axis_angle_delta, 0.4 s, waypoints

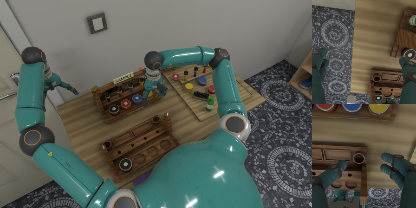R 453 -132 161, 1 0 -100, 4 -100 1, 61, tips 0 -40 145, 12 39 146, -12 38 146. L 645 238 225, 0 0 -100, 0 -100 0, 126, tips 0 75 145, 12 -74 147, -12 -74 147. Base. Camera -68 218 924, 51 -35 -79, -58 -82 -1

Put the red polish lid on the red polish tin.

right position: 7.6 -12.5 -0.3; rotation: -0.02 0.02 1.00 15.2; gripper: 6.2; thumb: 0.0 -0.1 0.0; index: 0.0 0.0 0.0; middle: 0.0 -0.1 0.0
left position: 0.0 0.0 0.0
